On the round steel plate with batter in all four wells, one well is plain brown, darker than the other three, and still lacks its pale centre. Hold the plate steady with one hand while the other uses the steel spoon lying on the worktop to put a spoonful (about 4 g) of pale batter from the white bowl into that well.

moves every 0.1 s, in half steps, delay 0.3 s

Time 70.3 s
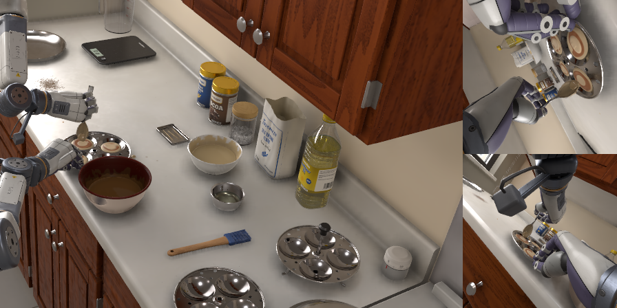C533 R422760615530577557536436568000t515538624i521551626m504551624r488549622l472549609e410724490 L427737650528530591405493531004t515463625i521444625m504444625r488450621l472447610e374662671

hold
Rt500514495
hold
L501500503497498501500
L502500505493496501500
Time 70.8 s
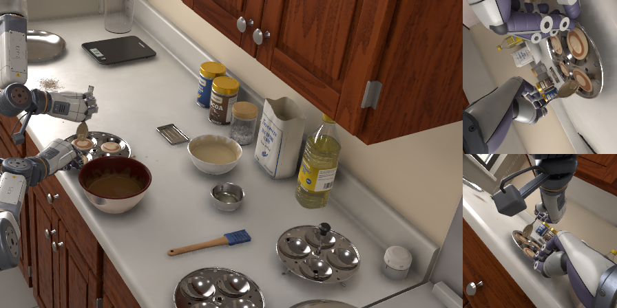C533 R422760615530577557536436568000t515538624i521551626m504551624r488549622l472549609e410724490 L427737650528530591405493531004t515463625i521444625m504444625r488450621l472447610e374662671

L502500510482494500500
L499500515475492500500t502492497i500506498m500503499l500501500
L498502521468490501500
L499502524465490502500
L499504524462488500500
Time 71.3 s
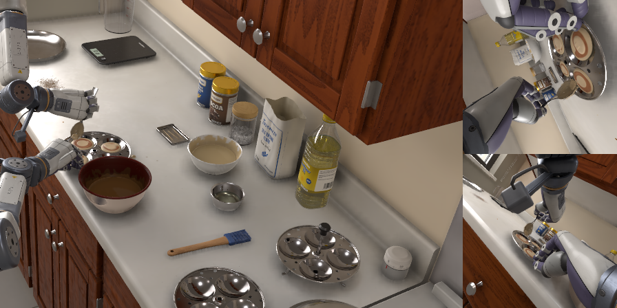C533 R422760615530577557536436568000t515538624i521551626m504551624r488550622l472549609e410724490 L427738652525538589404496528003t514462624i521444625m504445625r488450621l472447610e373660672

L500506522462488500500
L498508521461488502500
L498508521462488503500
L495510522463488501500
L496512521462488500500
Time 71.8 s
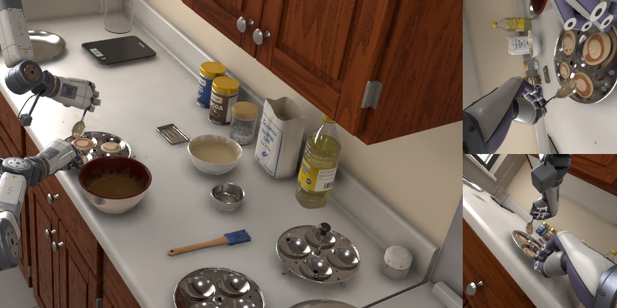C533 R422760615530577557536436568000t515538624i521551626m504551624r488550622l472549609e410724490 L427740657516564575402502519003t515462624i522444625m504445625r488450621l472448610e364648673

L495512518462488500500e467474494
L493512517462486499500
L490512515464486495500
L488514514465486493500
L490514511465484493500
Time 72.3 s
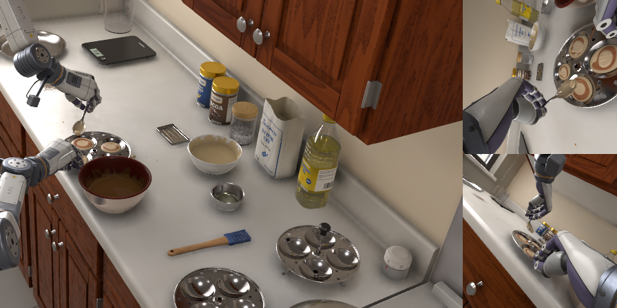C533 R422760615530577557536436568000t515538624i521551626m504551624r488550622l472549609e410723490 L425744661508587548400506505003t515462624i522444625m504445625r488450621l472448610e354638671

L488514510465484493500
L489514508465484493500
L489516508466484491500
L493516510468482492500
Rm501500501 L494514515470478493500
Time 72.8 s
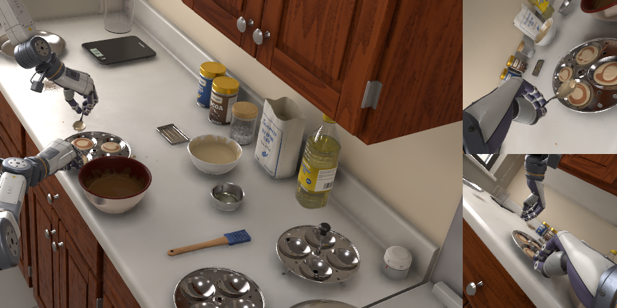C533 R422760615530577557536436568000t515538624i521551626m504551624r488550622l472549609e410723490 L422748663508598520401511489003t515462624i522444625m504445625r488450621l472448610e350636670

L507508526476474494500
L520504540487470495500
L531500550495466497500
L536496557498464499500
L539496559500464500500
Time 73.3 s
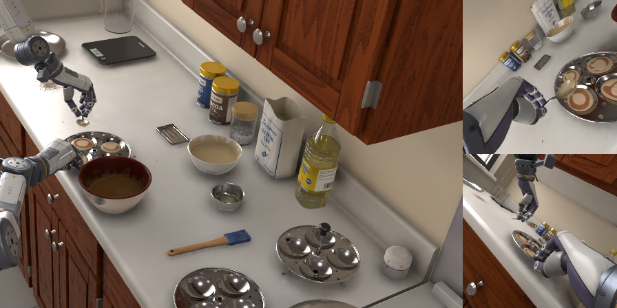C533 R422760615530577557536436568000t515538624i521551626m504552625r488550622l472549609e410723490 L422751666512599500405512470003t515462624i522444625m504445625r488450621l472448610e349637670

L542496558500464500500
L542498558502464501500
L544502559502464501500t503492498i499507498m500501500
L548508559502466501500
Rt501514495m500498499 L550512560501468503500
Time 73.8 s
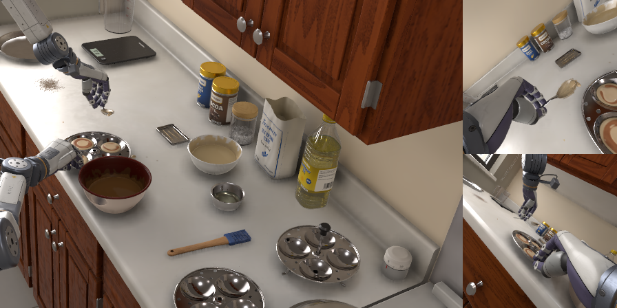C533 R422760615530577557536436568000t515538624i521551626m505552625r488550622l472549609e410723490 L432750681513599502420512442003t515462624i522444625m504445625r488450621l472448610e355640672

L554514562503470504500
L554516562503470504500
L550520555504472502500
L545524548502476501500
L532528534502482501500
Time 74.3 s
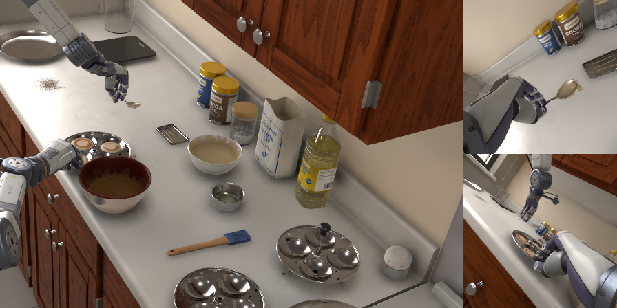C533 R422760615530577557536436568000t515538624i521551626m504552625r488550622l472549609e410723490 L446753698509599507441511420003t516462624i522444626m504445625r488450621l472448610e369649673

L520532522502490501500
L507530508502496501500
L501526503
L500516500t499492497m500502499l500499500
L500510500t499494498i499503499r500499500l500501500
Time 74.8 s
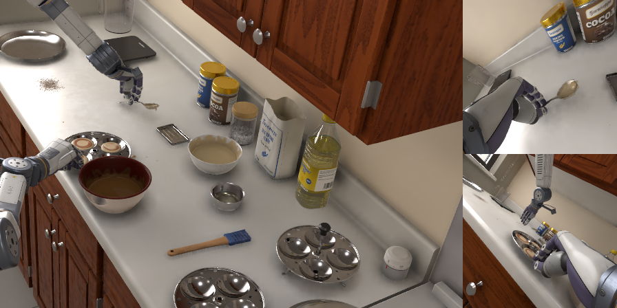C533 R422760615530577557536436568000t515538624i521551626m504552625r488550622l472549609e410723490 L453760706507599509452511413003t516462624i522444626m504445625r488450621l472448610e379655672

hold
Lm500501500
Li500503499
L498510499
hold
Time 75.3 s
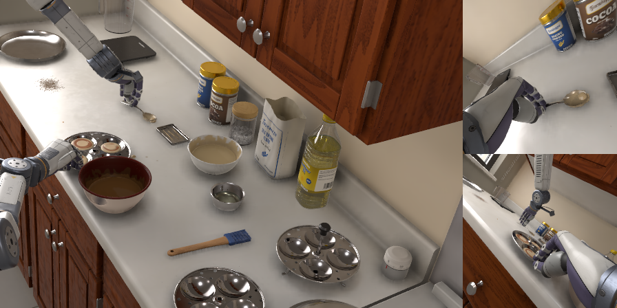C533 R422760615530577557536436568000t515538624i521551626m504552625r488550622l472549609e410723490 L453761706507599510453512413000t515458623i520448624m504447624r488449621l472448610e381657672

hold
hold
Rt501511496i500496498r500499499 L500504500r500499500
Rt501504499i500499500m500499500 L502500501t500501500i500496501m500494501r499494501l499494501
Rt500499500i500501500m500501500r500501500l500501500 L502498501t500516502i500485502m500487501r499485502l498483501
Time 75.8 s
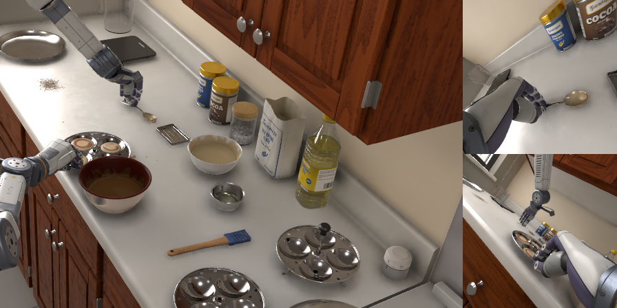C533 R422760615530577557536436568000t515538624i521551626m504552625r488550622l472549609e410723490 L453761706507599510453512413000t515458623i521448624m504448624r488449621l472449610e381657672

R500500500t500497500i500503501m500503500r500503500l500503500 Lt500526502i500480501m500476501r500476501l499474500
R497496496t500496500i500506501m500506500r500506500l500505500 L501498498t500525501i500476500m500482500r501482500l501478499
R496490491t500486499i500520499m500512500r500516500l500522501 L501496498m500486500
R492478485t500477499i500528498m500523500r500528501l500528500 L501490498i500492500r500493499l502493499
R489468478t500482500i500522498m500519501r500523500l500523500 L498484499
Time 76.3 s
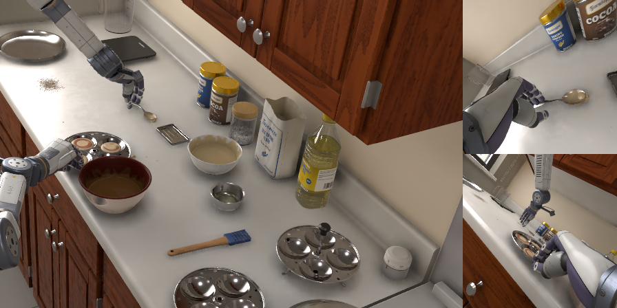C533 R422760615530577557536436568003t515535625i521552626m504553624r488551621l473551609e410723490 L453761706507599510453512413030t515476625i521432626m504430625r487430622l470428611e380657672

R483452471t500491500m500515501l501512499 L496470498
R482440466t500498500l500505499e516500465 L495454497i500501500r500499500
R481432463e518498465 L488436494
R481432463e517498468 L480426487
R483446471 L476420485
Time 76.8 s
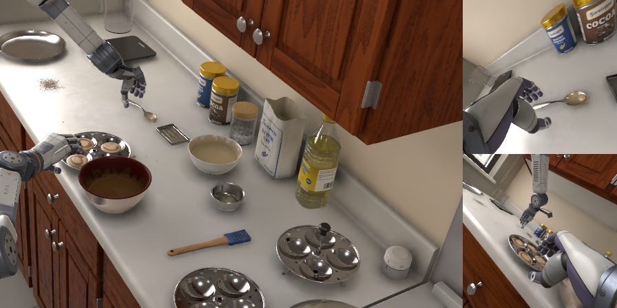C533 R420752610530577557536436568049t515514624i521579625m504578625r487579621l473580610e411724485 L453757706507599510452512413050t515486624i521420626m504421625r488420621l473418609e378655672

R488462480 L478422486
R494482490 L482440491
R499494497 L489458494
L495480497
hold
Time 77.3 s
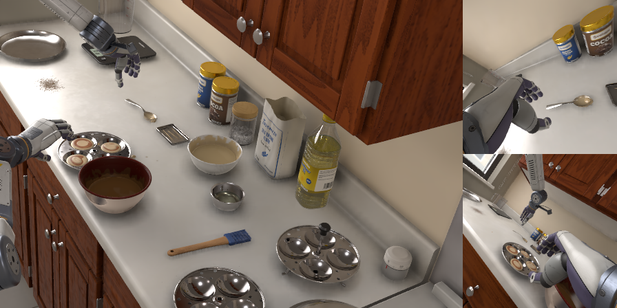C533 R415738602530577557536436568051t515514624i521579625m504579626r487579621l472582609e414724478 L448738703507599510453512413050t515486624i521421626m504421625r488420621l473418609e366646673

hold
hold
hold
hold
hold
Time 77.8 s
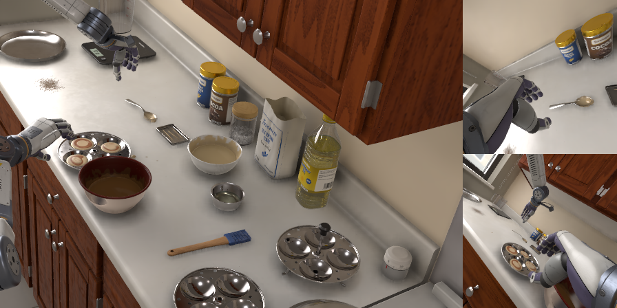C533 R416738602530577557536436568051t515514624i521579625m504579626r487579621l472582609e414724478 L447734702507599510452512413050t515486624i521421626m504421625r488420621l473418609e362644673

hold
hold
hold
hold
hold
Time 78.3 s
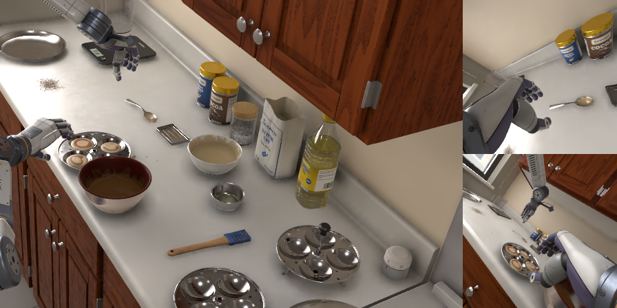C533 R416738602530577557536436568051t515514624i521579625m504579626r487579621l472582609e414724478 L447734702507599510452512413050t515486624i521421626m504421625r488420621l473418609e362644673

hold
hold
hold
hold
hold
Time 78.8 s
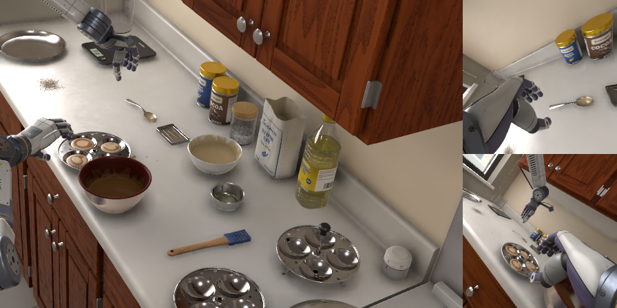C533 R416738602530577557536436568051t515514624i521579625m504579626r487579621l472582609e414724478 L447734702507599510452512413050t515486624i521421626m504421625r488420621l473418609e362644673

hold
hold
hold
hold
hold
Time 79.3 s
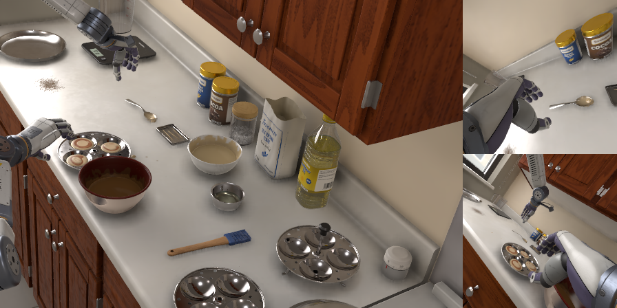C533 R416738602530577557536436568051t515514624i521579625m504579626r487579621l472582609e414724478 L447734702507599510452512413050t515486624i521421626m504421625r488420621l473418609e362644673

done
